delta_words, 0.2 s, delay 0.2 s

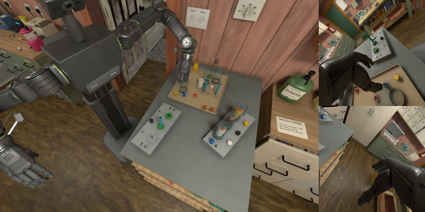R -402 477 111, 0 100 0, 75 0 -67, 81, tips 13 -10 103, 18 89 104, 3 90 105, -11 90 102, -24 88 86. L 112 631 659, 0 100 -1, 27 1 96, 54, tips 13 -6 104, 20 -73 105, 5 -73 105, -8 -33 55, -18 -33 50. Base. Camera 1651, -3 81 58, 100 4 0

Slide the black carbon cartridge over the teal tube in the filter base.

R right 0 tipaway 0t500500500 L right 45 down 3 away 111 ccw 3t500500500i500500500m500500500r500500499l500500500 B500500500
